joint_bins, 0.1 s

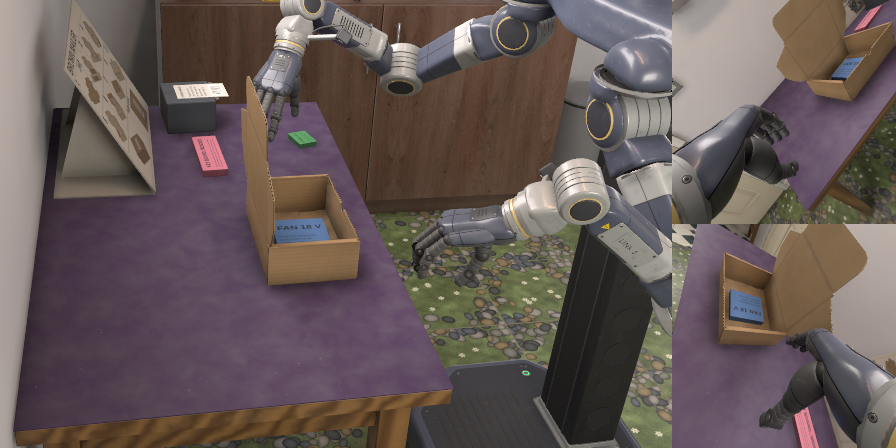R joints 44 61 -46 81 73 -92 -36, 546 -224 138, 0 1 -100, 55 83 1, 96, tips 15 -18 119, 21 111 122, 4 113 122, -13 113 119, -28 110 99. L joints 99 47 -61 119 79 -82 -22, 398 332 155, 24 -11 -96, -88 41 -26, 40, tips 15 -19 124, 21 -74 125, 4 -75 125, -13 -75 122, -27 -77 109. Torso joints 497. Base. Camera 834 1360 876, -22 -83 -51, -97 21 7

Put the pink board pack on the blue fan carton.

129 131 130 120 122 132 131 255 128 128 128 128 128 128 128 128 128 128 128 128 128 128 128 128 128 128 128 128 128 128 107 128 128 128 128 128 128 128 128 128 128 128 128 128 128 128 128 128 128 128
